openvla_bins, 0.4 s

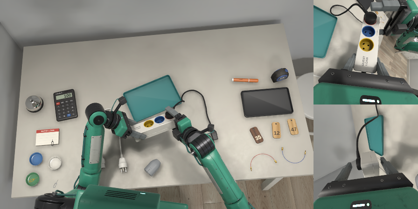R 58 56 1509, -51 -45 73, 22 76 62, 90. L -65 107 1505, 77 33 55, 29 58 -76, 58. Camera 1613, -6 -38 -92

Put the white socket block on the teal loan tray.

163 145 91 128 128 128 209 127 120 131 136 125 129 111
